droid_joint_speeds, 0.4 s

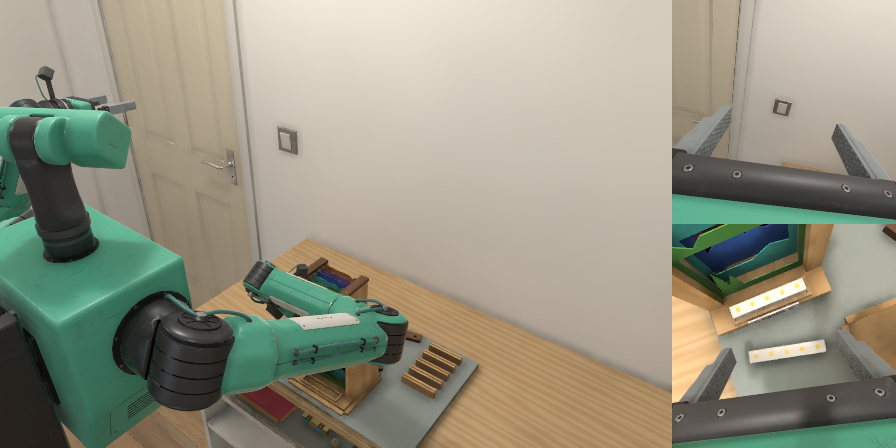R joints 66 15 -95 100 -145 90 101, 563 11 76, 49 -11 -87, -21 -98 1, 110. L joints 19 65 46 141 63 -85 -145, 419 456 626, 100 5 -7, 5 -100 6, 110. Torso joints 748. Base. Camera -220 -757 1009, 67 55 -50, 63 -78 -1

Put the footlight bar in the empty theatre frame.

[-0.09, -0.03, -0.08, -0.12, -0.10, -0.12, 0.03, 0.00, 0.00, 0.00, 0.00, 0.00, 0.00, 0.00, 0.00, 0.00, -0.001, 0.000, 0.000, 0.000]
